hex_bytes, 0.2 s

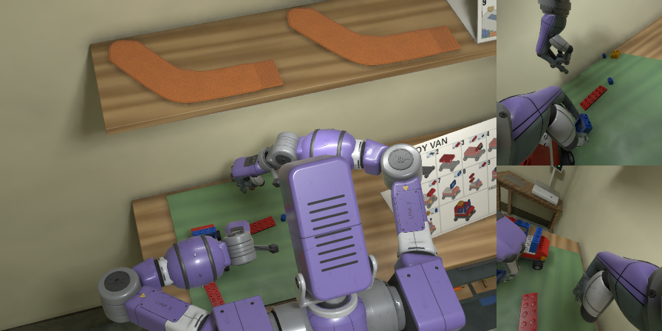R -7 1470 997, 0 100 0, -97 0 24, 0, tips 21 44 80, 17 48 124, 6 43 74, -10 40 66. L -7 1520 840, 7 100 1, 16 0 -99, 15, tips 15 -27 124, 15 -68 125, 7 -45 63, -10 -43 56. Base. Camera 2361, 0 81 59, 100 0 0

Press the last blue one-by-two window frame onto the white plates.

800800800800800800FFF8008008008008008008008008008008008008888507E48059BD7D7FEB800800800800800800800800800800800800800800800
